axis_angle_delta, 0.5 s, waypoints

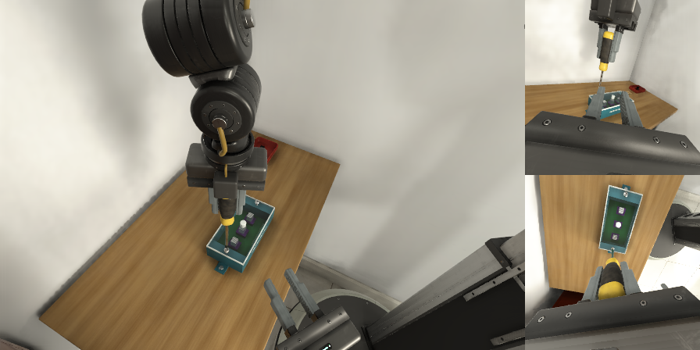R 431 -197 941, 0 0 -100, -99 14 0, 29. L 355 -73 896, 34 -94 0, -94 -34 0, 28. Camera 450 83 1326, -17 -66 -73, -98 15 10

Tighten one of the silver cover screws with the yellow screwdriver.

right position: 0.3 0.2 0.1; rotation: 0.00 0.00 1.00 68.3; gripper: 0.0
left position: 0.0 0.0 0.0
